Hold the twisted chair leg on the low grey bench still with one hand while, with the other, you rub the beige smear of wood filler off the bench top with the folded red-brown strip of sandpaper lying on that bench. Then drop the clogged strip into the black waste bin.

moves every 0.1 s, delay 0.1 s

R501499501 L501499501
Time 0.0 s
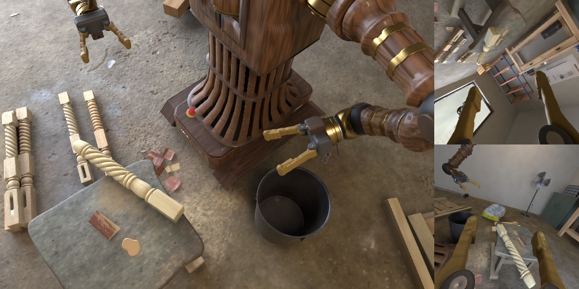C564 R426664399547507412412494452100e406593483 L530675331408529474516468407100e582594310

R501502501 L501502501
R501509501e499515492 L501509501e497507499
R501518501e499524491 L501518500e498517500
R501527501e499532491 L501527500e499525500
R501531501e499537491 L501531500e500530500
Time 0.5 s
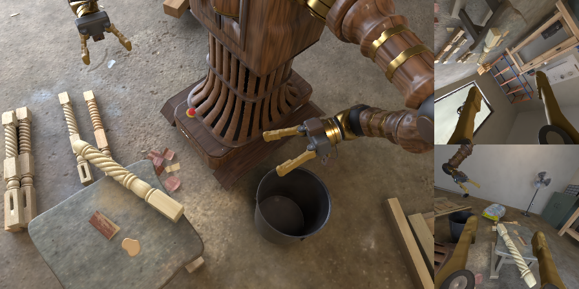C564 R426667399547507412412494452100e406595483 L529678331408529475516468407100e582597310

R501530501e499536492 L501531501e499530500
R500527500e499533493 L501527501e495526499
R500519500e500526494 L501520501e491519499
hold
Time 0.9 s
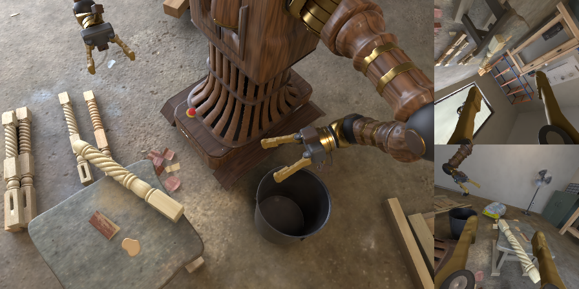C564 R426677399547507412412494452100e406605482 L530688331408529474516468407100e583607310

R501503501
hold
hold
hold
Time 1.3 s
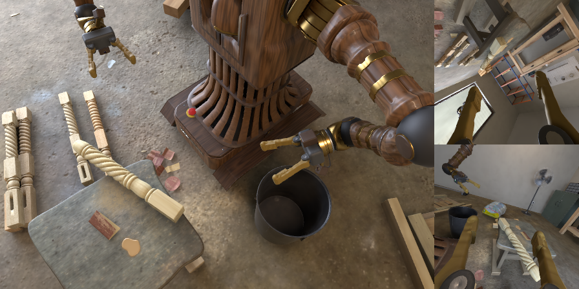C564 R426680399547507412412494452100e406608483 L530691331408529475516468407100e581609310

hold
hold
hold
hold
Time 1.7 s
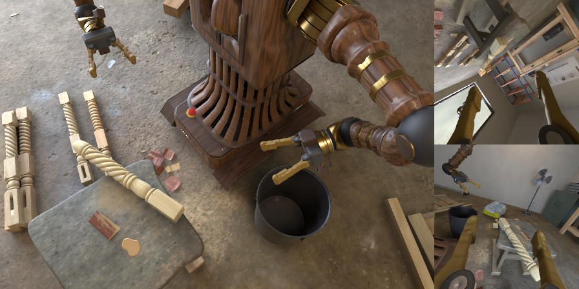C564 R426680399547507412412494452100e406608483 L530691331408529475516468407100e581609310

hold
R498503497502499503500 L497500494497502498500
R494507492504499507493 L493501486494504496493
R489512486506498512500 L487502476489508494500
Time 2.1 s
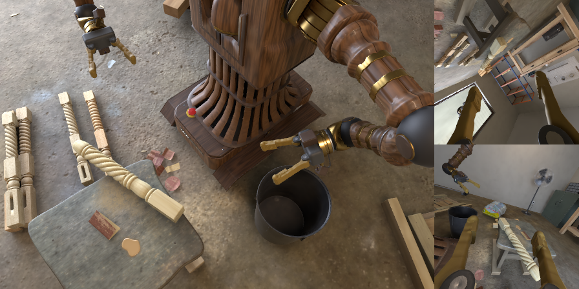C564 R426680399547507412412494452100e406608483 L529691331408530475515467407100e581609310

R486516482508498516492 L483503469486510492491
R483519479510497518500 L479503464484512491500
R482521477511497520496 L477503460483512489495
R481522477511497521500 L476503459482513489500e462478502
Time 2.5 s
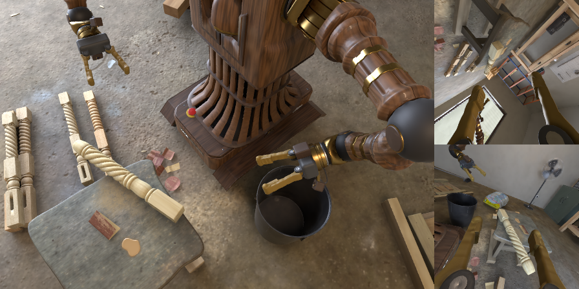C564 R421685393547521415415485449088e407605476 L524692322408534480503454411088e574603310

R481523477511497521495 L476504459481513489496e461481502
R481523477512497521500 L475504460481513489500e461485503
R482523476512497521496 L474504460481513489494e462489503
R482523476512497521500 L473504461481513489500e462490504
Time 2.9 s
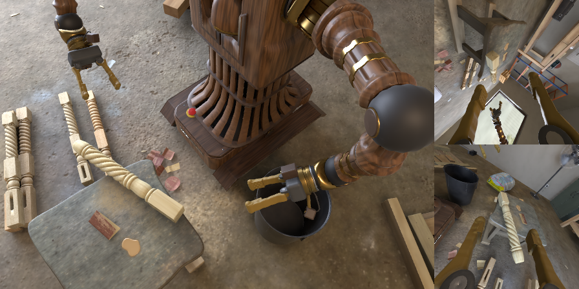C564 R415693386543542420422473443079e409603466 L516694309410541486484438423079e563596311

R482524477511497521500 L472504461481513488496e462495504
R482524477511497521500 L471505462481513488500e461498504
R483524477511497521500 L470504463482513489495e459500505
R484524477512497521500 L469505464482513489500
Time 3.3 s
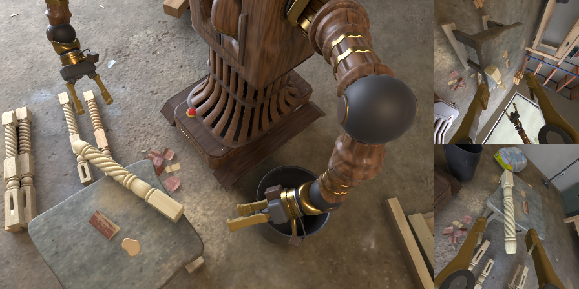C564 R409701378535561429432464436075e412602454 L507695296414550490465427441069e552592312

R485524477511497521500 L467505465482513489495
R487522479510498519500 L465505468481513489500
R489521481509498517500 L463505470481513489495e457511508
R492518485507499513500 L461506474481513489500e455513510
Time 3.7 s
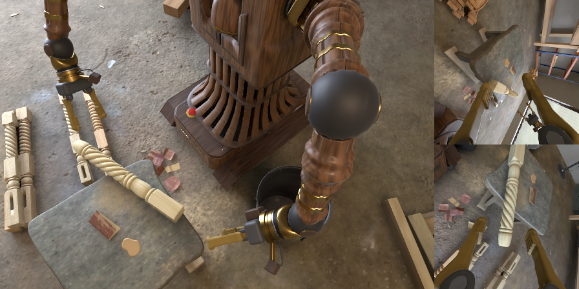C564 R404709370522576438444458429075e418603441 L496697284419558492448423463059e541592314

R495514488505499509500 L458506479481513489495e453515512
R498509493 L456506487481513489500
L457505493482512490500
L469504498487508492500e484510504
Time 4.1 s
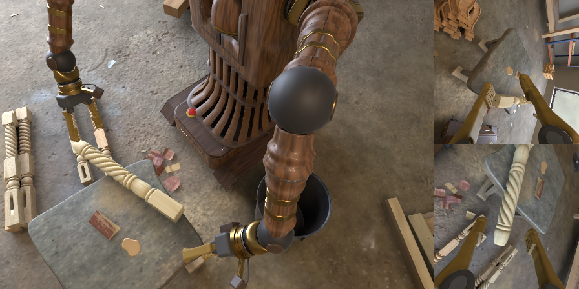C564 R401714365513582444450457425075e422606433 L483699276426566490435425489049e528595318

Le512508491
Le535508481
L500498501e544511478
Le545515479
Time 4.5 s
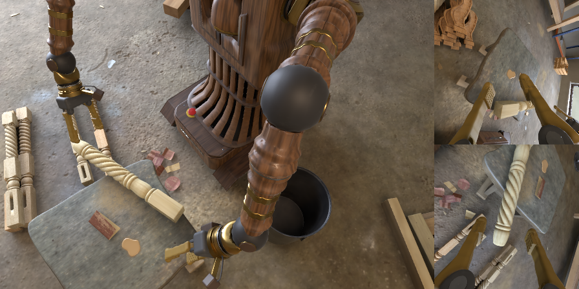C564 R401714365513582444450457425075e422607433 L475701276430570488429429501049e529595317

Le543520481
Le539523484
Le533525487
L495500505497503498496e520524491
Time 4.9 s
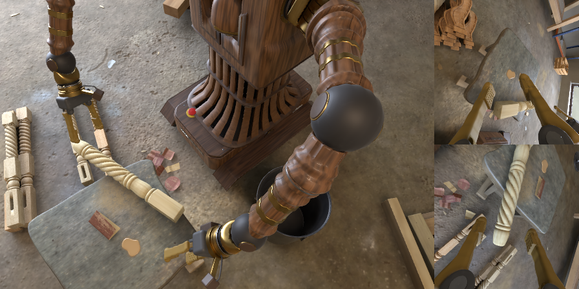C564 R401714365513582444450457425075e422607433 L475701276430570488429429502049e547598311

L482503511491507495500
L471505521486511492500
L466507529483513490500
L466505534482513489500
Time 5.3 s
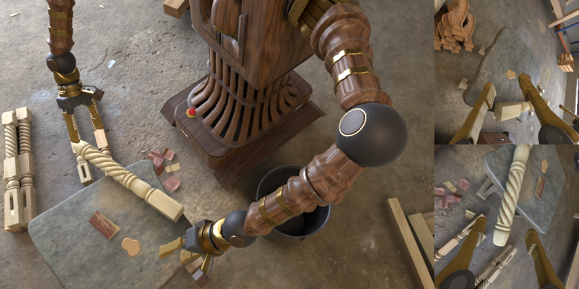C564 R401714365513582444450457425075e422607433 L470701278432572487426433511045e556605308

L468504536482513489500
L468502538481513490500
L469502538481513490500
L469504538481513490500
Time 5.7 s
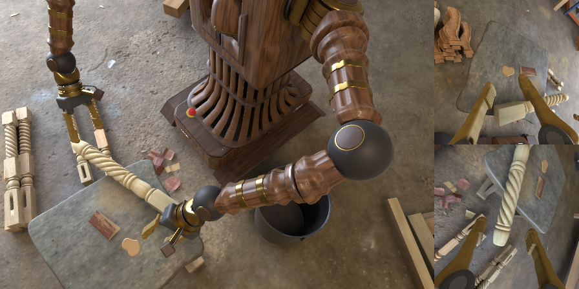C564 R401714365513582444450457425075e422607433 L459703288439577481422447534045e554614306

L469505538481514489500
L468506537482514489500
L468507536482514489500
L466508534482513489500
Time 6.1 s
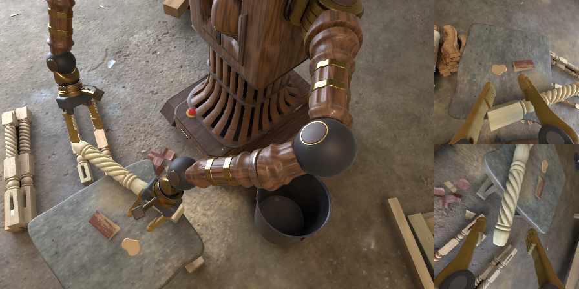C564 R401714365513582444450457425075e422607433 L448705300445579473424466555045e540614309

L465509532481513489500
L465511526482512490500
L467512521485511491500
L471513513489508493500
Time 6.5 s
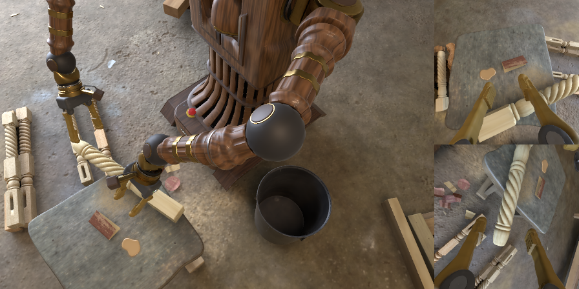C564 R401714365513582444450457425075e422607433 L437708310451580465431488571045e521614316

L476512507493505496500
L484509502
L492506501
L497502500
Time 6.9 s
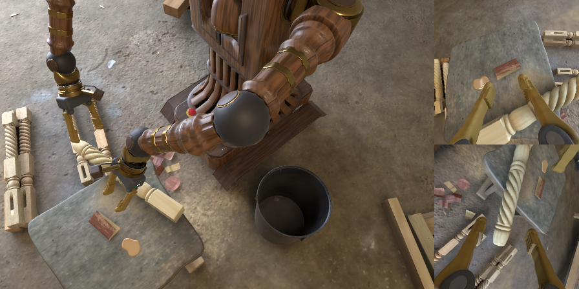C564 R401714365513582444450457425075e422607433 L428712313453579460436500576045e510617323

hold
hold
hold
hold
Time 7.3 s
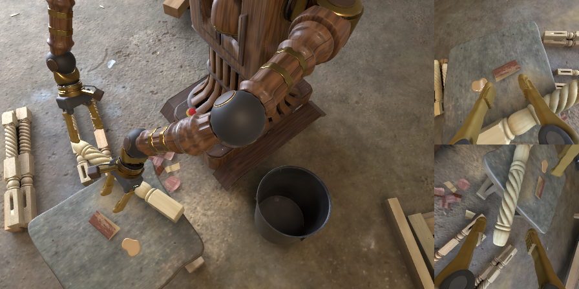C564 R401714365513582444450457425075e422607433 L427713313453579460436500577045e509618323

hold
R502499502 L503499501
R502498503 L504499501
hold
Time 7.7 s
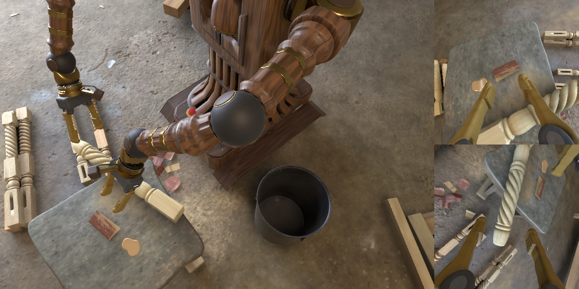C564 R401714365513582444450457425075e422607433 L427713313453579460436500577045e509618323

hold
hold
R502507497 L496507496
R504515492 L489516490
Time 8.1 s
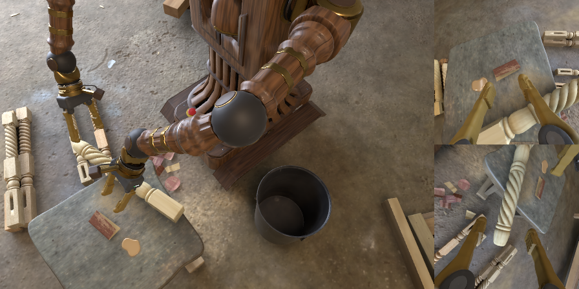C564 R401714365513582444450457425075e422606433 L427713313453579460436500577045e509617323

R506526485 L481528483
R507533481 L477535479
R508535480 L477538480500500500500
R508534480 L480537483
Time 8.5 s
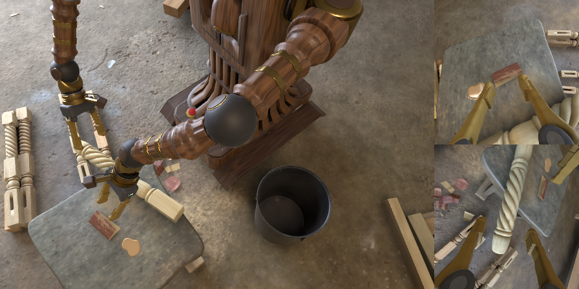C564 R402721361513582444450457425075e423614430 L422721308453579460436500576045e505625326

R507528483 L486532488
R506524485 L492526493
R505518489 L497519497
R504512493 L500512500500500500500
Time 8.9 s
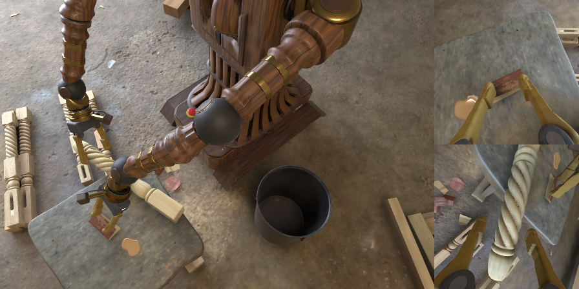C564 R404731354513582444450457425075e427626425 L415732303453579461436500576045e500638334

R504506497 L503506501
R502502500
hold
hold
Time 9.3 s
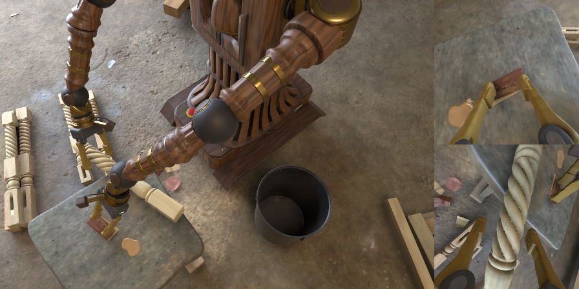C564 R405735352513582444450457425075e429631423 L414735302453579460435500576045e499642336

hold
R501499503500500500478 L506503504500501500490
L506503504500501500490
L506503504500500500490
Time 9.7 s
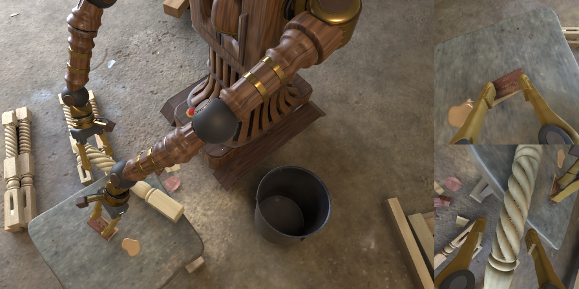C564 R405735352513582444450457425074e429631423 L414735302453579460436500577044e499642336

L506503504500500500490
L506503504500500500490
L507503504501500499496
hold
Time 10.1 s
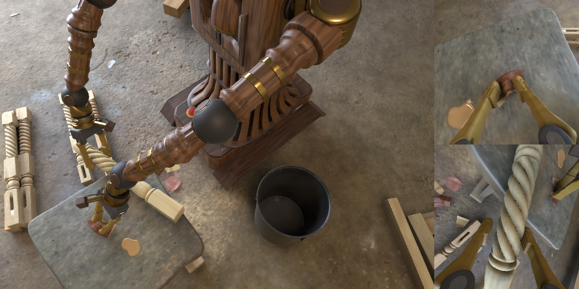C564 R405735352513582444450457425053e429631423 L414735301453579460436500577025e499643336

L507502505
R501498502500501501460 L507502505500500500490
R501498502500501501460 L507502505500500500490
R502498502500500500460 L506502505500500500493
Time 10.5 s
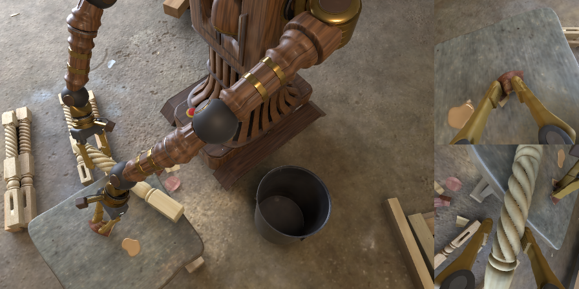C564 R405735352513582444450457425053e429631423 L414735301453579461436500577014e499643336

R502499503500500500460 L506502505500500500493
R502499503500500500490 L506501505
R502499503500500500490
R502499503500500500490
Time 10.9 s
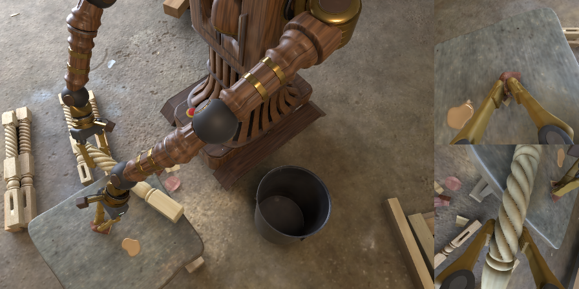C564 R405735352512582444450457425041e429631423 L414735301453579461436500577006e499643336

hold
hold
hold
hold
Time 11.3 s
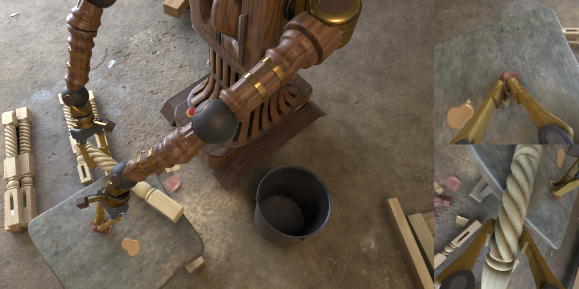C564 R405735352512582444450456425041e429631423 L414735301453579461436500577005e499643336

hold
hold
hold
hold
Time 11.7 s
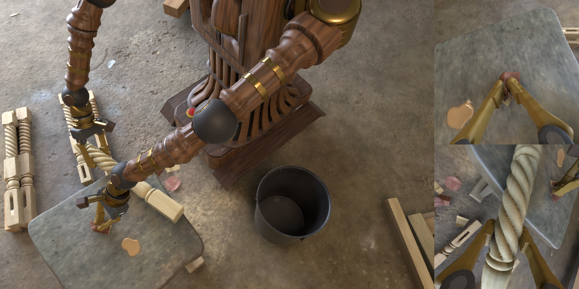C564 R405735352512582444450457425041e429631423 L414735301453579461436500577005e499643336

hold
hold
hold
hold
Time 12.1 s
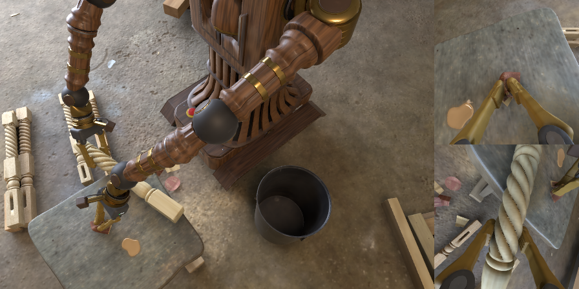C564 R405735352512582444450457425041e429631423 L414735301453579461436500577005e499643336

hold
hold
hold
hold
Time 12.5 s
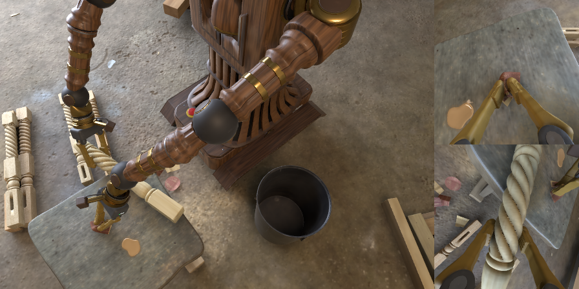C564 R405735352512582444450457425041e429631423 L414735301453579461436500577005e499643336

hold
hold
hold
hold
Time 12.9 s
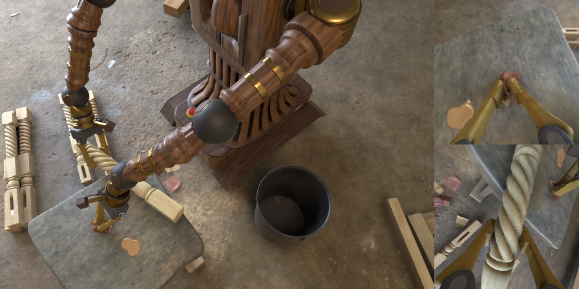C564 R405735352512582444450457425041e429631423 L414735301453579461436500577005e499643336

hold
hold
hold
hold
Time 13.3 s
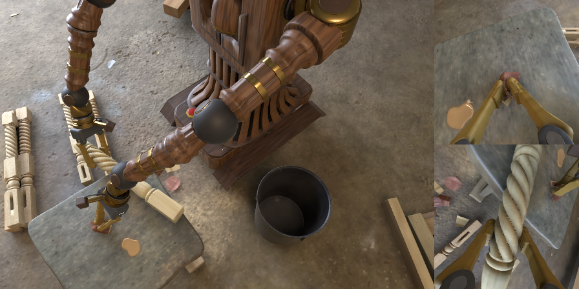C564 R405735352512582444450457425041e429631423 L414735301453579461436500577005e499643336

hold
hold
hold
hold
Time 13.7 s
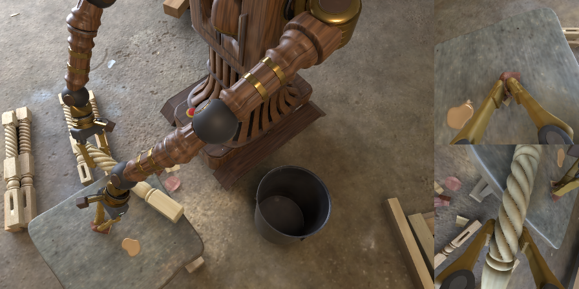C564 R405735352512582444450457425041e429631423 L414735301453579461436500577005e499643336

hold
hold
hold
hold
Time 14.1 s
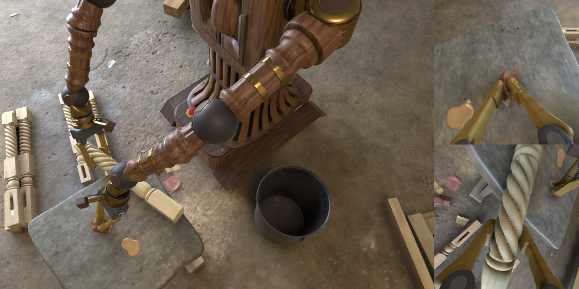C564 R405735352512582444450457425041e429631423 L414735301453579461436500577005e499643336

hold
hold
hold
hold
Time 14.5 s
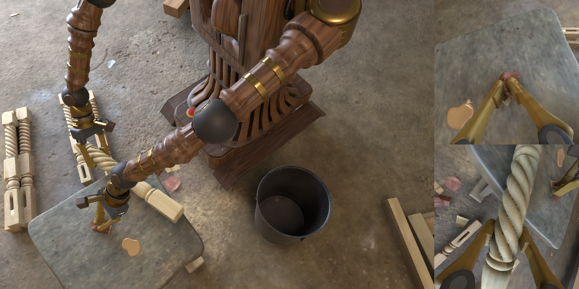C564 R405735352512582444450457425041e429631423 L414735301453579461436500577005e499643336

hold
hold
hold
hold
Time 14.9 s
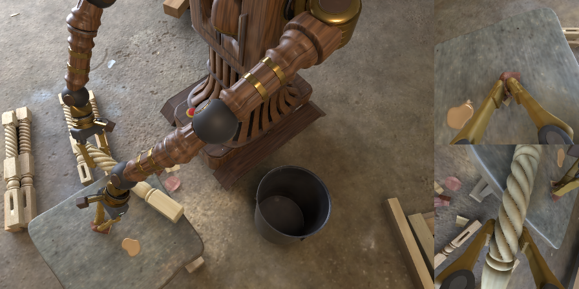C564 R405735352512582444450457425041e429631423 L414735301453579461436500577005e499643336

hold
hold
hold
hold
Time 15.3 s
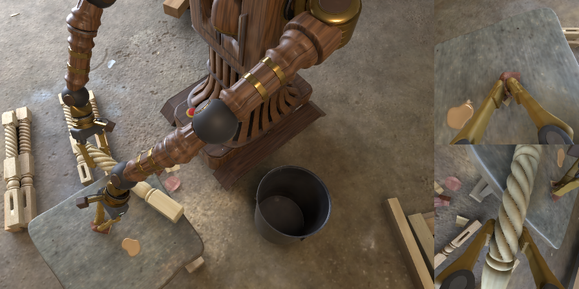C564 R405735352512582444450457425041e429631423 L414735301453579461436500577005e499643336

hold
L508492503
L510484500
L517480491
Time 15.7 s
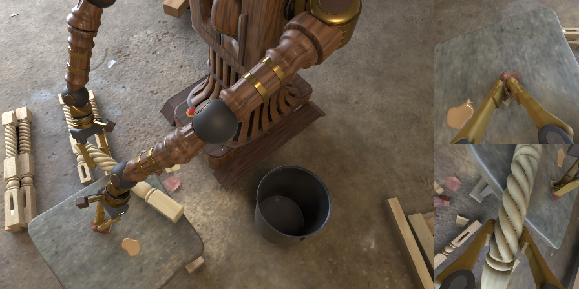C564 R405735352512582444450457425041e429631423 L414735302453579461436500577004e499642336

L524481482500501500500
L528493479
L526505481
L520514489
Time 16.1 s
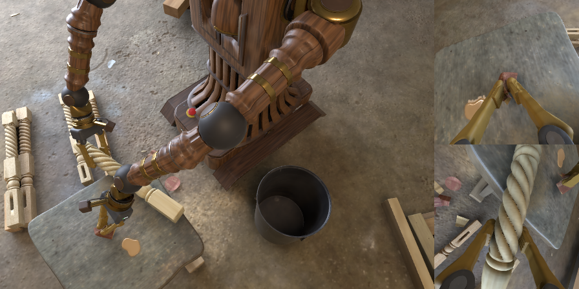C564 R405735352512582444450457425041e429631423 L419730296452579461436500577004e503636330

L514516494
L511511497
L511506497
L513501494
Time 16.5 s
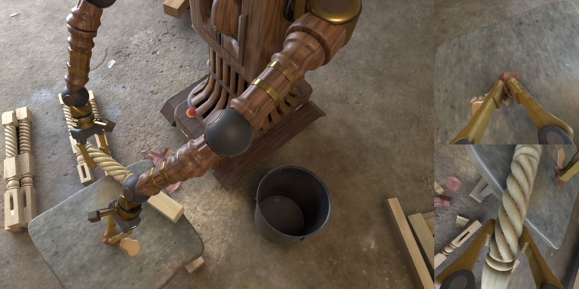C564 R405735352512582444450457425041e429631423 L423735292453579461437500577004e506640328

L516500491500500499500
L519500488
L521500485
L523500483
